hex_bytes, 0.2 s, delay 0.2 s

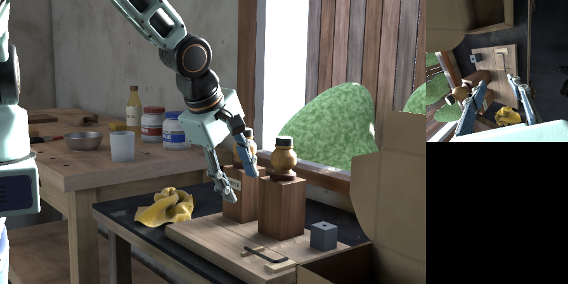R 51 255 947, 34 85 41, -60 53 -60, 60. Base. Camera 1260, 0 19 98, 100 -1 0

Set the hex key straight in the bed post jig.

done
